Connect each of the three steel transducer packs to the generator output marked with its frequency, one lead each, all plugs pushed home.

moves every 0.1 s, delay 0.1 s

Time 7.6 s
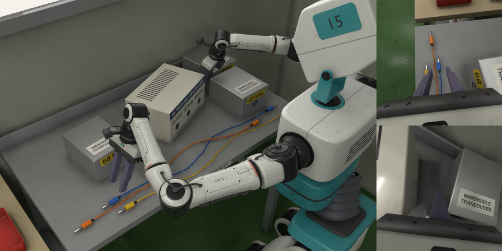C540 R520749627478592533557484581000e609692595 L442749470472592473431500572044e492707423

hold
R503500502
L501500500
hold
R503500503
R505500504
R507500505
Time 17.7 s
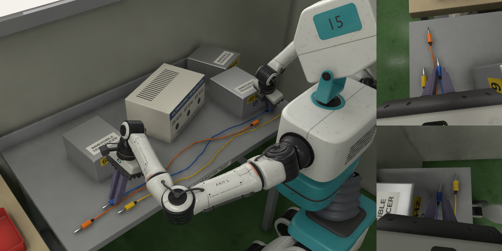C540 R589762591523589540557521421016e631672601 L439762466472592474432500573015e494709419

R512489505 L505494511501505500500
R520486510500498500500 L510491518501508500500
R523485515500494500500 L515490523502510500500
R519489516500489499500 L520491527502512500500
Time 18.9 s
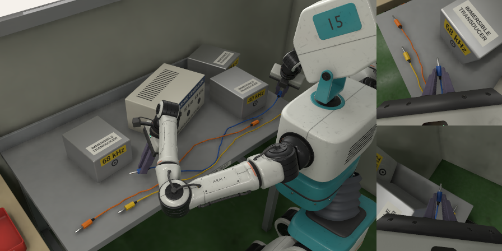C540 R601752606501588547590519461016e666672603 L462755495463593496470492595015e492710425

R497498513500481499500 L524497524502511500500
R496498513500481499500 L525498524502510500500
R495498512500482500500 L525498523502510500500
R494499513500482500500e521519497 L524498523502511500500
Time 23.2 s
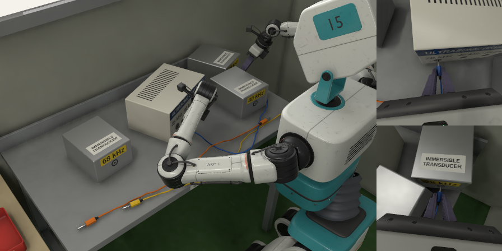C540 R561751643457590510549514586016e659683607 L498752546476590535546479586015e490716456

R489500507 L488500506500500501500
R487500508 L487500507
R486500509 L486500507
R483500510 L484501509
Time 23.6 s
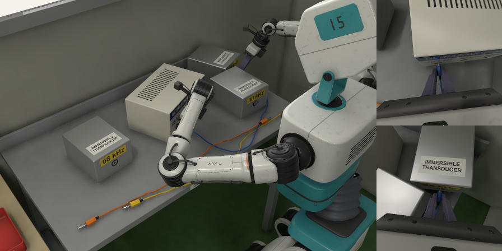C540 R559751645459591509549514586016e654683607 L496752547477591534546480586015e490715457

R483500510e491510502 L484500509
R489500507e496510502 L489500506
hold
hold
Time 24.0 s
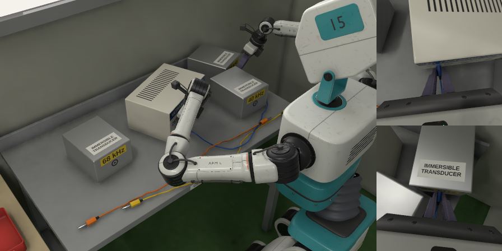C540 R557751646460591508549514586016e650686608 L494752548477591534546480586015e490715457

R495500504 L495500503
R499500501502501503511 L499500501502499502519
R500500501 L500500500
hold
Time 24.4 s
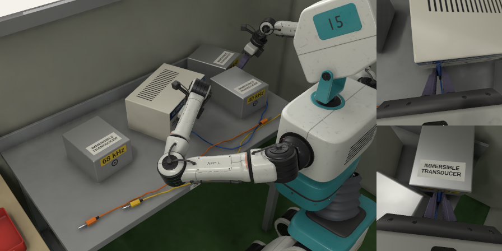C540 R557751646458590509549514586016e652686608 L494752548476591535546479586016e490715457

hold
hold
hold
R500498499 L500499500
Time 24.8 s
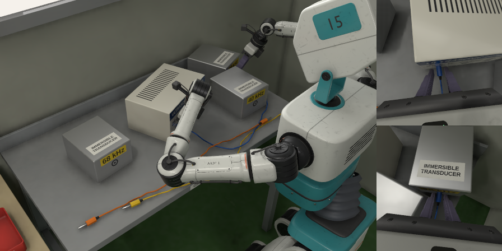C540 R557751646457590510549514586027e653686608 L494752548475590535546479586034e490715457

R503493499 L501496498
R508486498500501500500 L502492494
R513477496500505500500 L502487487500497500500
R516472494500509499500 L500484481499494500500
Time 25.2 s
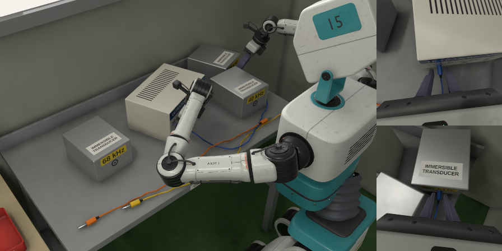C540 R559747646457590511551514585027e655685607 L494749546475590535545479587034e490714456

R515474492500513499500 L495484473498492500500
R513478489499516498500 L489486466497490500503
R512481485499518498500 L485488464497489500500
R510484482500518498500 L482491464497489500505e498488472
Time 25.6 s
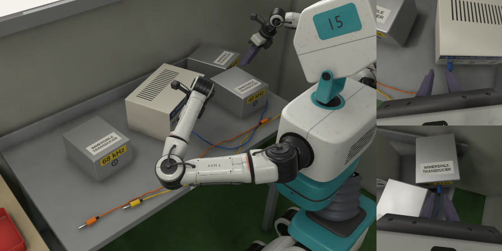C540 R565736641462590519568513572027e662679606 L491743533470591529533482592034e489711450

R509488480500518498500e501484495 L480494464498489500500
R507489478500518498500 L479495464498490500500
R506491476500519498500 L478497464497490500500
R506494474499519498500 L477498465497490500504
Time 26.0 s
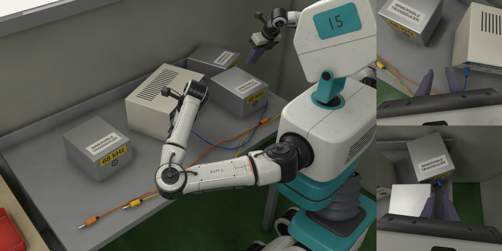C540 R569730632471591530586511551027e663673603 L482740517466592521518485597039e489706437

R504495472499518498500 L477499465498491500500
R503496470500518498500 L476499465498491500500
R503498468500518498500 L475499466498490500500
R502500467499518498500e480483492 L475500467497490500500
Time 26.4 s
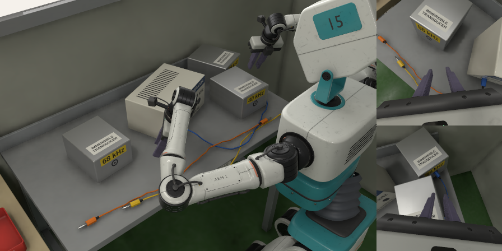C540 R571728619483592536597508525027e659666601 L472739502464592513504487599043e492704424

R501502466499519498500 L475501467497491500500
R501503465500519498500 L475501467498491500500
R501504464500518499500 L475501467498491501500
R501505463499518499500 L474502467498491501500
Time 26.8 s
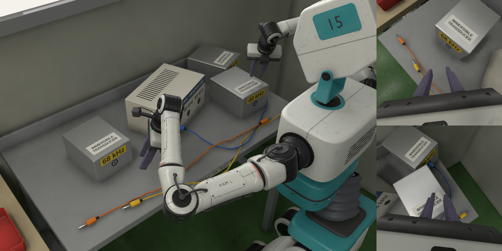C540 R572729604496592540600506496027e648659597 L461739487463593505489491599043e495703415

R500507464499518498500 L474503468498490500500
R499509464499518498500 L474503469498490500500
R499510464500519498500e468491485 L473504469498490501500
R499511464500519498500e468493484 L473504468497490501500
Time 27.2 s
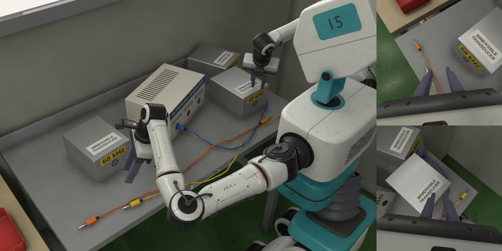C540 R572732588509592538595503469027e635655592 L449741473463593496475494597043e499702408

R499512466500518499500e471497485 L473505469497490500500
R500515468499518499500 L473506470498490500500
R501517471499518499500 L474508471498489501500
R502518475500518498500 L475509472497488501500
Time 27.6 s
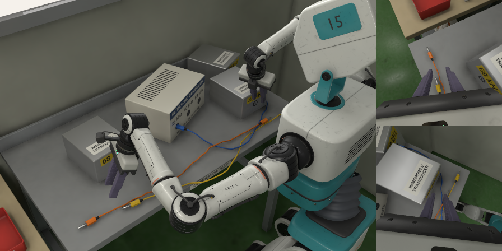C540 R572738573522591534582501443027e621654585 L437743459464592487460497592043e500701406

R502519481500517498500 L479510478497489501500
R503519487500515499500 L484511484498491501500
R504517494499510500500 L490509490499494501500
R505513498499505500500 L494507495
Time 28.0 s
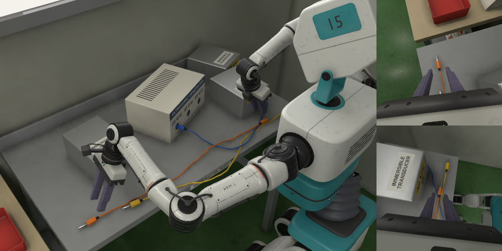C540 R573746566532591528566500425027e612657582 L429748449466592479446500584043e499702408

R503507500 L497503498
hold
R500500500500500500500
L500500500
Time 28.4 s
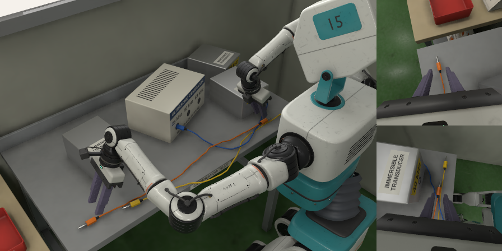C540 R574749565533591527564500423027e612659583 L428749449466592478445500584043e499703408

R500501501 L500502500500499500500
R502506502500502500500 L498508499500498500500
R505513505500504500500 L495515497499497500500
R508521507500506500500 L492522495499495500500
R510525508500506500500e501508506 L491527494500495500500
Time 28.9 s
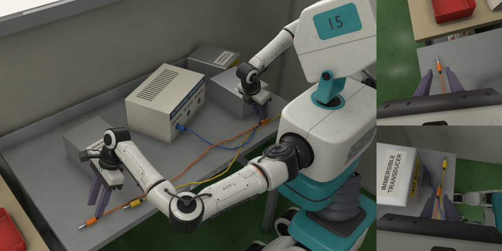C540 R575752566533591526562499421027e612660584 L427753448467591477443500582043e499703408

R508521506 L493523495
R506514503 L495514496
R503507502 L497506498
hold
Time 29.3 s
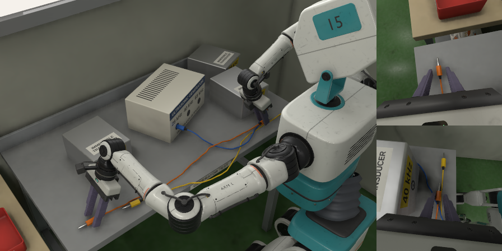C540 R579761569535591524557499418027e612663586 L424762446468591475439500579043e498705409

hold
R500499500500500500473 L501500499500500500460
L501500499500500500460
R500500500 L500500500500500500460
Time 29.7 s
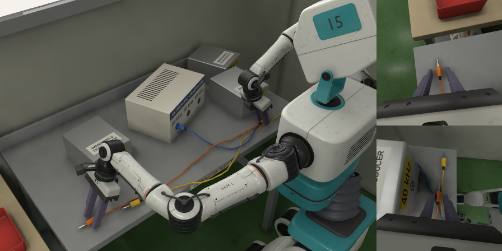C540 R579761569535591524557499418027e612663587 L423763445468591475439500580043e498705409

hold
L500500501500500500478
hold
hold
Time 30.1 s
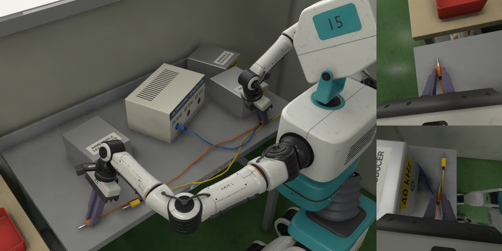C540 R579761569535591524557499418016e612663587 L423763445468591475439500580015e498705409

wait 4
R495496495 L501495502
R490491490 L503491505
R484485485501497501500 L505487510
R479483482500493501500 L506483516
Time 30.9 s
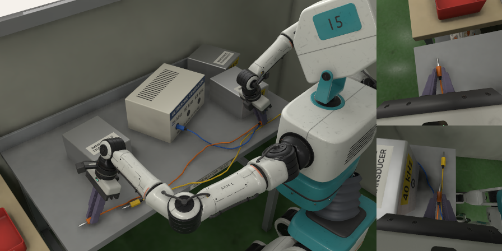C540 R577759567535591524557499418016e610663585 L424761447468591475439500580015e498705409

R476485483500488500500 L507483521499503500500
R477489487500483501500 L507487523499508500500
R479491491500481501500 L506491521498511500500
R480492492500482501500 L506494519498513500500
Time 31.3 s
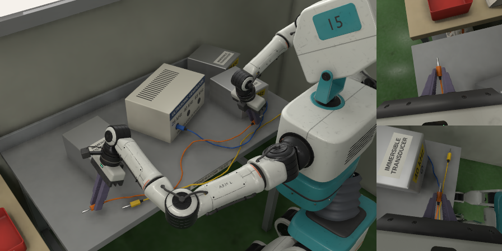C540 R567753560529591530571500430017e604661578 L427754455466591476444501583016e496705413

R480494494500482501500 L505495518498514500500
R481496496500481501500 L505496516498513500500
R482496498500482501500e498497495 L505497516498513500500
R483497500500482501500e499497497 L506498515498514500500
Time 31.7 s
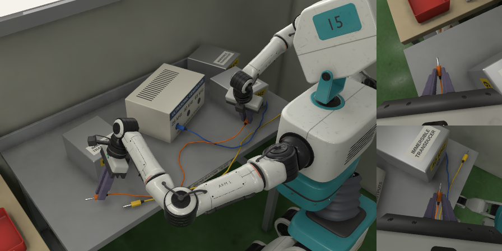C540 R558750557519591537588501453016e601661575 L429752463462590481462504592015e496705414

R483498501500482501500e501498500 L506498514498514499500
R484499502499482501500 L506498514498513499500
R484498503499482501500 L507499514498513500500
R485499505500482501500 L507499513498514500500
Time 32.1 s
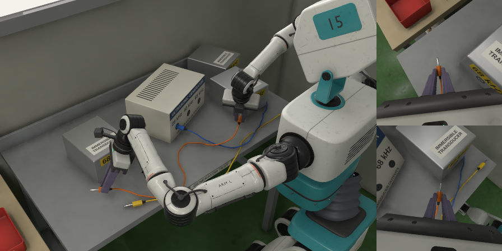C540 R551749558507591540598502479016e601660574 L432751470459590486482507598015e496705415

R486500506500481501500 L507499512498514500500
R486500507500481501500 L507499512498513500500
R486500508500482502500 L508500512498513500500
R487500510500482501500 L508500511498514500500
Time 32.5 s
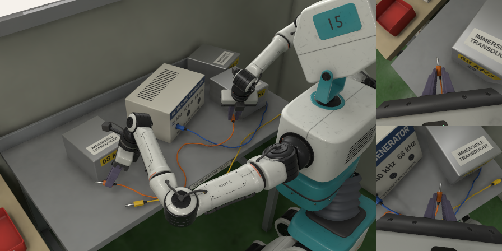C540 R544749560494592540600503508016e603661577 L435750475456589492503510599015e496705414

R488500511500482501500 L508500510498514500500
R488500511500482501500 L508501511498514500500
R489501512500482501500 L508501510498513500500
R489501513500482501500 L509501509498513500500
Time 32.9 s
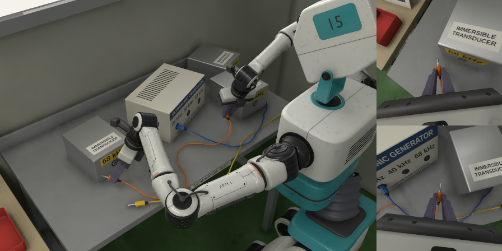C540 R539749565482591536594505535016e608663583 L439750480455589499524514596015e497705412

R490501515500482501500e514504513 L509500508498514500500
R490501516500482501500 L508501508498514500500
R490501516500482501500 L508502508498513500500
R491501517500482501500 L508502507498513500500
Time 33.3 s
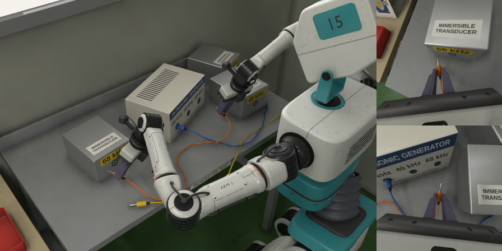C540 R534749571471591530580506560016e614665589 L442751484455589506544517588015e498704411

R492501517500482501500 L507501506498514500500
R492501518501482501500 L506501505498513500500
R492502517501483501500 L505502505498511500500
R493502516500485501500 L503502504499509500500
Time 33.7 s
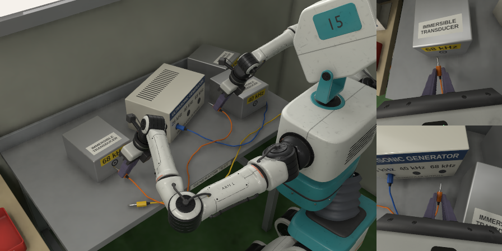C540 R530750579463591520560506580016e621670596 L445751487456589512561520577015e499704409

R495502515500491501500 L501501503499506500500
R496502513500496501500 L500501502499504500500
R498502508
hold
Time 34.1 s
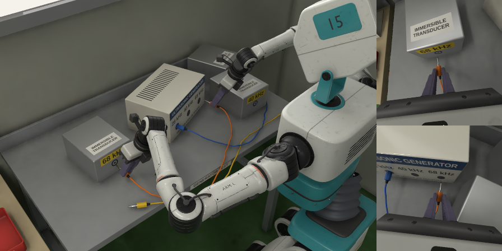C540 R528751585459590514547507588016e625674599 L446752488458590515569521570015e499704408

hold
hold
hold
R499500500499499497500 L499500501499500499500
R498499500498499495500 L499500501498499498500
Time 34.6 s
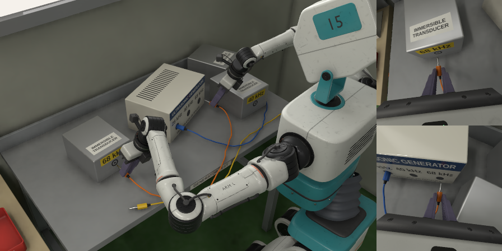C540 R527751586459590515547507588016e625675599 L446752488458590515569521569015e499704408

R497499500497499494500 L499500503498499497500
R496499500496499493500 L499499504497499497500e494499510
R497499500496499494500 L499499503497499498500
R498500500498500495500 L499499502498500499500
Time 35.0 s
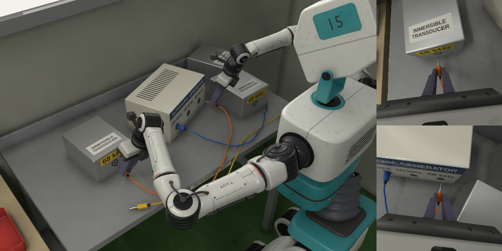C540 R526751586468594510546507588016e620676597 L446752489462592511569520570015e497704412

R499500499499500498500 L500500501499500499500
hold
hold
hold
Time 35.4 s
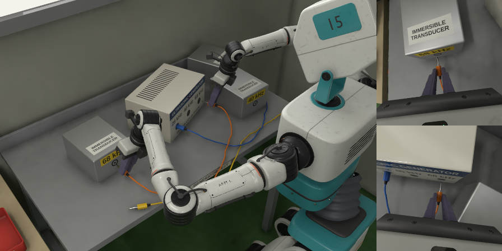C540 R526751586472596507546507588016e618676597 L445752490463592509569521569015e496704414

hold
hold
L500500499
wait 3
R497499501 L499500502
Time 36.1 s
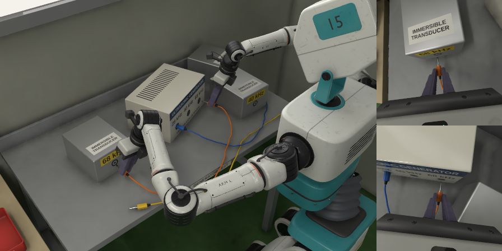C540 R526751586471596507546507588016e618676597 L445752490463592509569521570015e496704414

R495499501 L498500505
R494500502 L496500506
R494500503 L496500506
R494500503 L496500505
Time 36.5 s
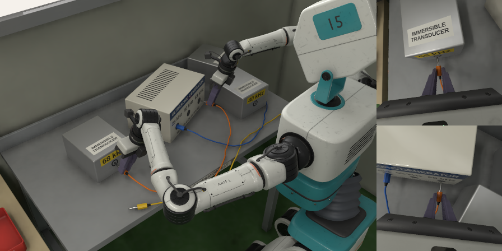C540 R524751586472596507546507588016e616677596 L444752491463592509569521570015e495705416

R495500503 L496500504
L497501502
R498500501
R499500500
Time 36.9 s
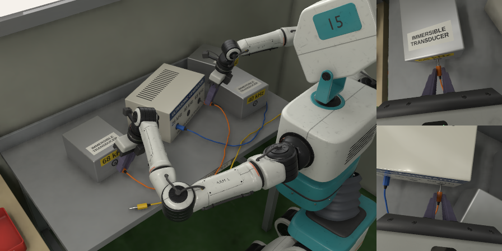C540 R522751587472596507546507588016e615678595 L443752493463592509569521569015e494705418

hold
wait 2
R497500502 L497500502
R493500504 L494500505
R490500505 L491500508
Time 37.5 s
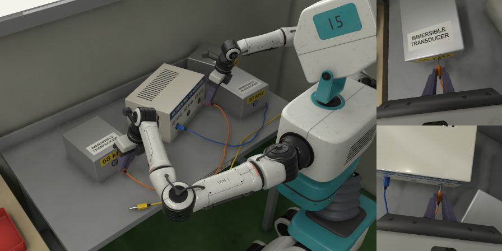C540 R521751588471596507546507588016e614678595 L443752494463592510569521569015e494705418

R489500506 L490501509
R487500507 L489501510
R487499507 L488501511
R485499509 L486501513
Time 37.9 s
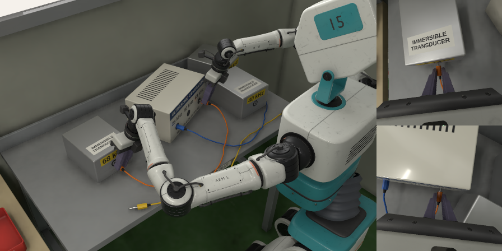C540 R519751589473596506546507588016e610680593 L441752496464593508569521569015e492706423

R484499510 L487501512
R488498508 L491501509
hold
hold
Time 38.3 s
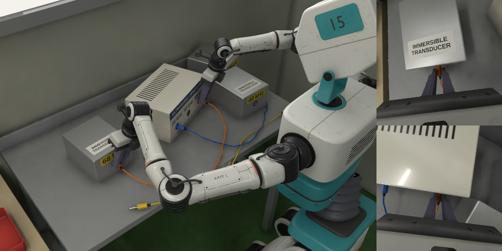C540 R516751590474596506546507589016e608681592 L439752497465593507569521569015e491706426

R495499503 L495501504
R499500501501501502518e506493502 L499500501503501503519
R500500501 L499500500
hold
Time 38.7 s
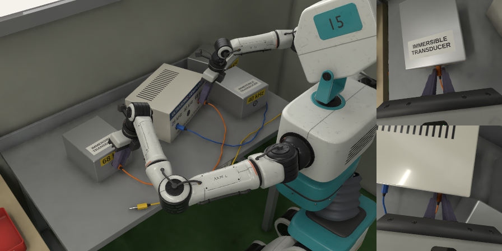C540 R516751590473596506546507588016e609680592 L439752497464593508569521569015e492706424

R500500500 L500499501501500501500
R500498500
R503492499 L501497500
R505485499500501500500 L502494499
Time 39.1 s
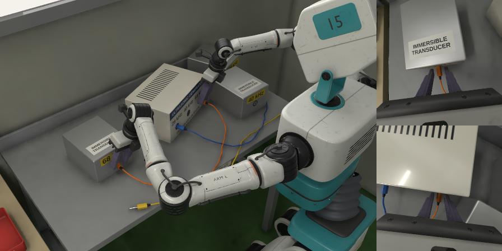C540 R516751590472596507546507588034e609679592 L439752497463592509569521569034e492706424

R509478498501505500500 L505489497500499500500
R513474496501511500500 L507487496501497500500
R516475496501515499500 L508486495501494500500
R517479496501517499500 L507486495502492500500
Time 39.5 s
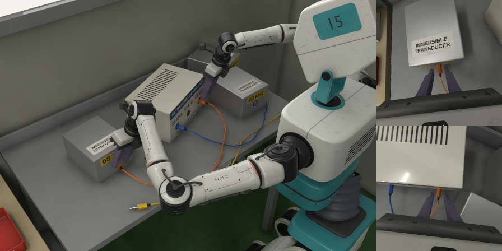C540 R520742589473596510554506584034e613673592 L441748496462592509567521571034e492705422

R519484496501519499500 L507487494502491500500
R521486495501519499500 L507489492502490500504
R523487494501518499500 L507491492502489500500
R525489494501519499503 L507493491502489500507
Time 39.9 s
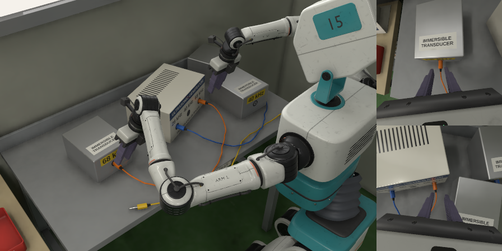C540 R528734587477596519575504566034e617665591 L444742493461592507557518580034e493703421

R526492495501519499500e510483494 L507495490502490500500
R527493495500519498506 L508496490503490500500
R528494494500519498500 L509497489503489500500
R529496494501518499500 L509499488502489500503
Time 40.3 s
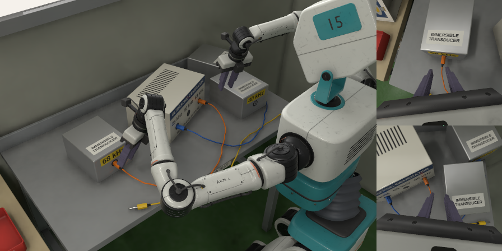C540 R540730585485595526591503542040e621658589 L448739489460592504543515589041e494703419

R530497495501518499500 L510500488502490500500
R531498495501519499504 L511501487502490500500
R532500495501519499500 L511501486502490500500
R532501496501519498500 L512502485502489500500
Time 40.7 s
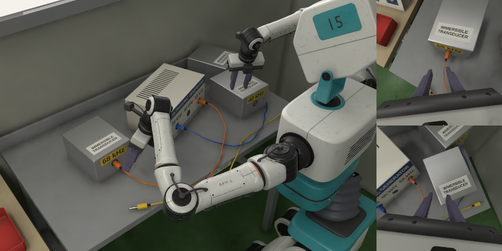C540 R553728583494595531599501514044e627653588 L452739484459591500528512595044e495702414

R533503496501519498500e511490497 L513502485502489499500
R532504496501518499500e512491497 L513503484502490499500
R532505497501519499500e512494499 L513504483502490500500
R532507498501519499500e512496500 L514505484502489500500
